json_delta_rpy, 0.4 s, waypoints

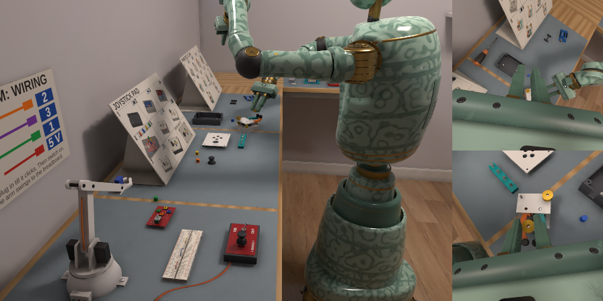R 515 7 885, 11 70 -70, 99 -15 1, 21. L 606 103 1175, 50 -50 -70, -71 -71 1, 12. Base. Camera -107 1342 1372, 45 -78 -43, -87 -50 -1

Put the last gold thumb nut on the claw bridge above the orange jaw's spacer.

{"right": {"position": {"x": 1.0, "y": 40.0, "z": -1.2}, "rotation": {"roll": -0.4, "pitch": -0.3, "yaw": 0.5}, "grip": 0.00}, "left": {"position": {"x": -0.2, "y": -0.1, "z": 0.1}}, "base": {"forward": 0.0, "left": -0.2, "turn_left": 0.0}}
